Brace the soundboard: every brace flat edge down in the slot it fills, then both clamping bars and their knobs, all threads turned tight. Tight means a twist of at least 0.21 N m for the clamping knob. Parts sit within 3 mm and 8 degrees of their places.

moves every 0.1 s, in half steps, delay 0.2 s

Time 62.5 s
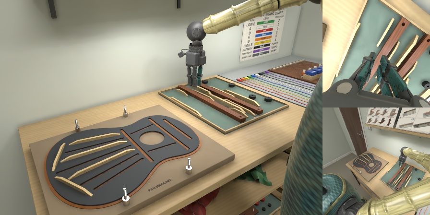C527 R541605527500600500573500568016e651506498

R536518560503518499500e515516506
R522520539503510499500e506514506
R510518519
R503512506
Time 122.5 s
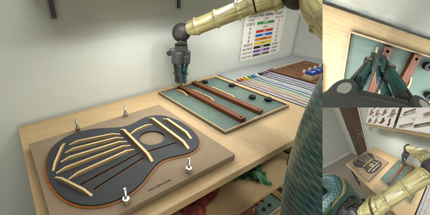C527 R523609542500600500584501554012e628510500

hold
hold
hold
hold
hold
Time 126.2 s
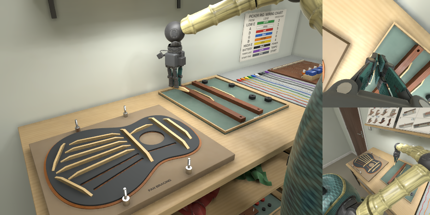C527 R513603510500600501558499581006e625502494

R479500396498466499500e474488489
R479500396500466500500e473488488
R480500397500468500500e469490486
R479500396498468499500e465490486
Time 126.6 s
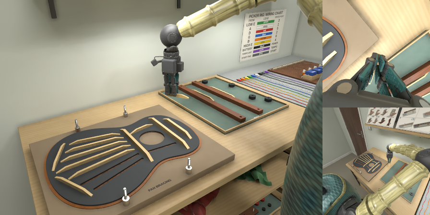C527 R509603487500600500536499593006e619499491

R479500396497466501500e461492484
R478500397497466501500e459492483
R478500397498468499500e455494483
R479500396500468500500e450494480
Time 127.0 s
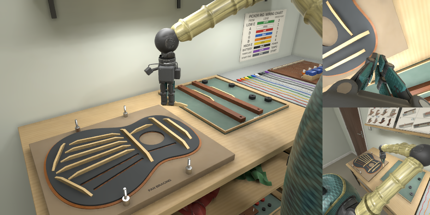C527 R504603464500600500511500599006e610496487

R479500396500468500500e450494478
R480500397498468499500e448496475
R480502397498466499500e444498473
R479504396497466501500e443500472
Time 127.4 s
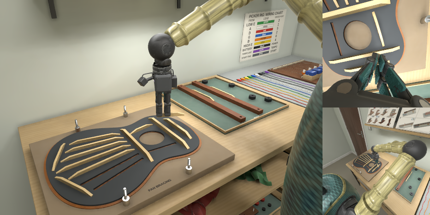C527 R499603441500600501486499599006e598495482

R478510400499468502500e441502471
R481516408499472502500e441508471
R486522429498480499500e449510477
R490526451498488499500e461512484
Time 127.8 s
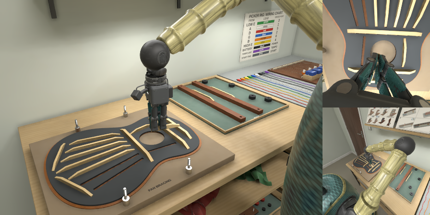C527 R495604421500600501464499593006e588494477

R495522475e479510493
R499514493
R500504500
hold
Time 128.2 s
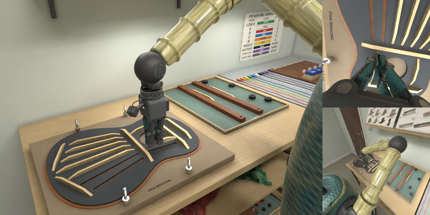C527 R493609409500600500455500589006e579497473

hold
R500508500
R500516500500502500500
R500516500
R500510500
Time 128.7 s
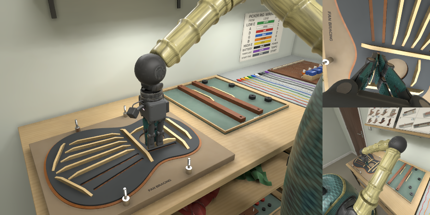C527 R493611409500600500455500589006e578497472

R500508500
R500508500
hold
R500502500
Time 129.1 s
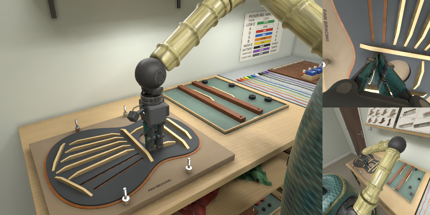C527 R493613409500600500456500590006e577498472

hold
hold
R500500500500500500510
hold
hold
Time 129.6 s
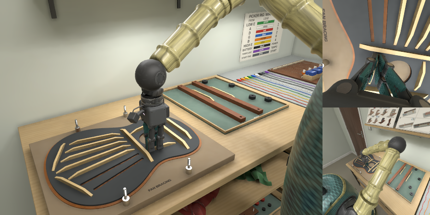C527 R493614409500600500456500590006e577498472

hold
hold
hold
R500482500
R503464504500502500517e517488502
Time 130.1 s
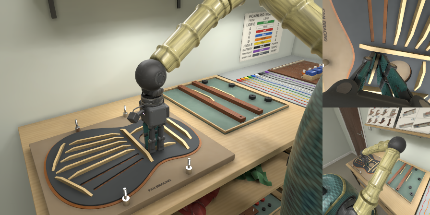C527 R493614409500600500456500590016e577498472

R514460521500510500500e535484512
R528466542500518500500e551480518
R540476562500526500500e566480526
R546486572500532500500e571484529
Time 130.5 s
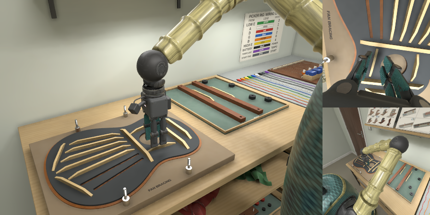C527 R496606414500600500462500593033e585494475

R547494577500536500500e574488528
R549496578501536498500e573490525
R549498578501536498500e571492524
R549498578501536498500e570494521
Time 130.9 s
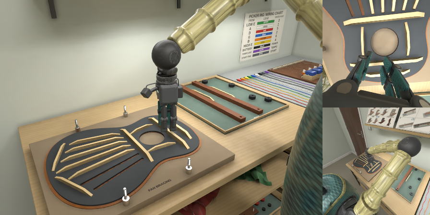C527 R506604431500600499488501599033e601492481

R549500578501534498500e569496519
R547500577502534501500e570496517
R547498577502536501500e569498514
R550498576501536498500e568500513
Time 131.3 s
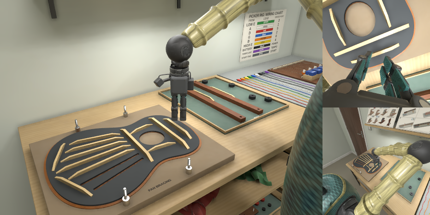C527 R517604448499600500515501599033e617491486

R549498578501534498500e566502512
R547500577501534498500e565502510
R547500577501536498500e562504506
R547500577501536498500e564504507
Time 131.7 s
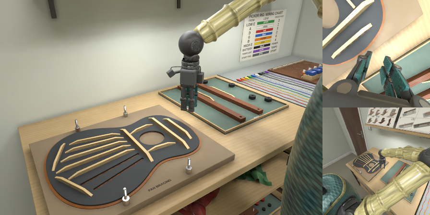C527 R528604466500600499541501591033e633492489

R547498577503534499500e562504506
R547498577503534499500e559506504
R547502577500536500500e555508502
R547502577500536500500e553510503
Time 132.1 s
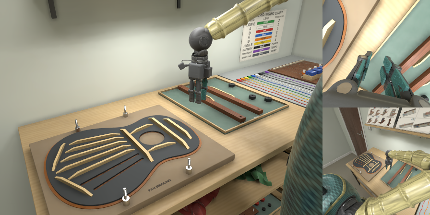C527 R539604483500600500564500577033e647494490

R546506575501534498500e546512504
R544510571503532499500e539512503
R534516555503522499500e528512503
R525518538501512498500e515512506
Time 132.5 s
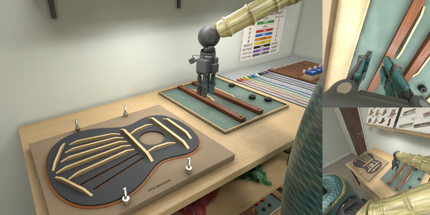C527 R549606500499600499582501558033e658496491

R512516520501506498500
R502510508
R500504500
hold
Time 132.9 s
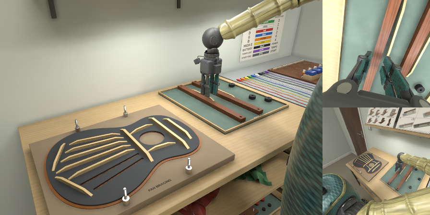C527 R553609505500600500585500553033e660498492

hold
hold
R498520499
R498540499
R498544499
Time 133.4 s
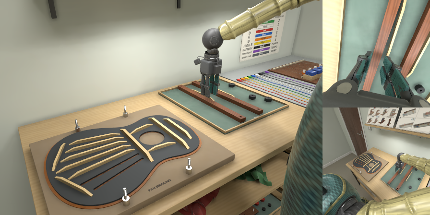C527 R553610505500600500585500553033e659499493

R500534500e493516510
R501522498
R501514498
R500508500
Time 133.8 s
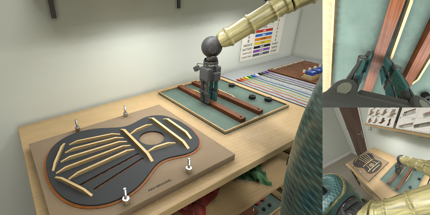C527 R553618505500600500585500553033e657502495

hold
hold
R499498497500500500467
hold
